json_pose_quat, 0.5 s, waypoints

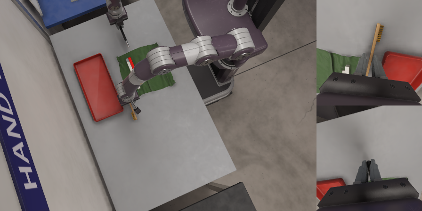R 435 -259 73, 1 0 -100, -100 1 -1, 12. L 536 138 39, -1 -1 -100, 100 0 -1, 20. Base. Camera 524 512 1462, -7 -21 -98, -92 39 -1
{"right": {"position": [0.435, -0.259, 0.073], "rotation": [0.002, -0.704, 0.710, -0.004], "gripper": 0.012}, "left": {"position": [0.536, 0.138, 0.039], "rotation": [0.001, 0.708, 0.706, -0.005], "gripper": 0.020}, "base": [0.000, 0.000, 0.000]}

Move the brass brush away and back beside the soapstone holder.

{"right": {"rotation": [0.002, -0.704, 0.710, -0.003], "gripper": 0.007}, "left": {"position": [0.542, 0.145, 0.022], "rotation": [0.001, 0.708, 0.706, -0.001]}}
